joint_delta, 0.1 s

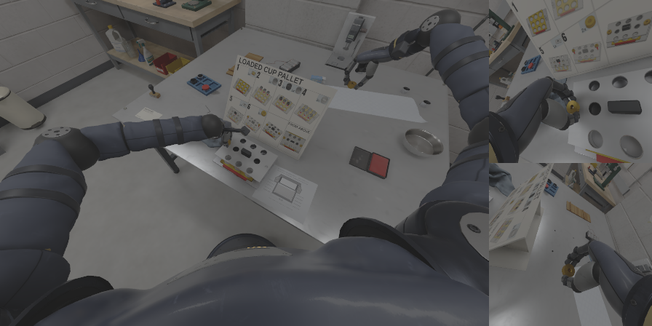R joints 74 67 -61 62 98 -69 -36, 601 -523 984, 0 0 -100, 90 43 0, 23, tips 15 28 124, 23 65 125, 7 67 125, -10 42 56, -22 41 51. L joints 76 18 -101 91 40 -60 73, 564 -25 802, -1 0 -100, -95 30 1, 22, tips 16 -28 124, 24 -65 125, 6 -65 125, -10 -41 57, -21 -40 52. Torso joints 661. Base. Camera 116 -13 1356, 51 -10 -86, -19 -98 0

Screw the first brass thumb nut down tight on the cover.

R500500500500500500499485t500511498i499495498m500495498r500499500l501499501 L538531456476641687227485t498487497i499505498m500505498r500500500l500500500 B500500500
